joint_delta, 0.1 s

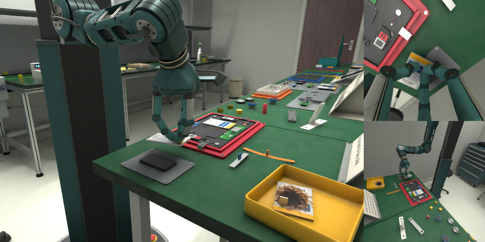R joints -32 -1 96 39 -105 82, 278 202 861, 0 -1 -100, 74 -67 0, 6, tips 0 -19 152, 7 4 151, -7 4 151. Torso joints 808. Base. Camera 753 66 1054, -91 28 -31, 30 95 0

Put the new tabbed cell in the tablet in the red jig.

R393495508506592616506t500500500i483490489m517490488 B500500500
